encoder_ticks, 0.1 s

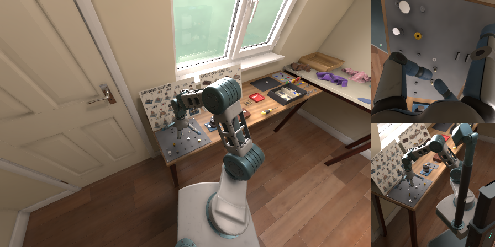R joints 22 -62 31 105 0 44 48, 514 188 802, 0 0 -100, 99 -15 0, 12, tips 0 -16 128, 124 0 138, 0 16 127, -124 0 138. Torso joints 527. Base. Head -1 50. Camera 17 163 1495, 64 -1 -77, -1 -100 0
2299,1344,2403,3239,2047,2553,2597,12,0,-16,128,124,0,138,0,16,127,-124,0,138,527,0,0,2048,2041,2618

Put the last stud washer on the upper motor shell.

2288,1342,2433,3243,2045,2518,2622,12,0,-16,128,124,0,138,0,16,127,-124,0,139,527,0,0,2048,2041,2618
